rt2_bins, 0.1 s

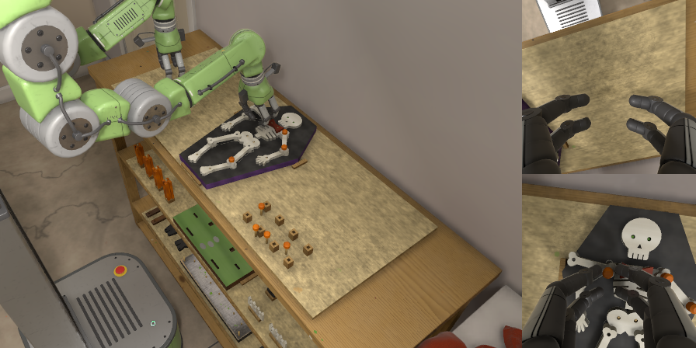R 606 -99 62, 24 7 -97, 16 -99 -3, 18, tips 19 -17 146, 18 17 146, -18 16 146, -18 -16 146. L 479 169 102, 0 0 -100, 29 96 0, 50, tips 19 33 132, 18 -33 132, -18 -33 132, -18 33 132. Base. Camera -20 -911 893, 42 55 -72, 80 -60 2

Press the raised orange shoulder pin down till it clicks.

0 128 128 129 126 135 128 219 128 128 128 128 128 128 128 128 128 128 128 128 128 128 128 128 128 128 155 128 128 128 128 128 128 128 128 128 128 128 128 128 128 128
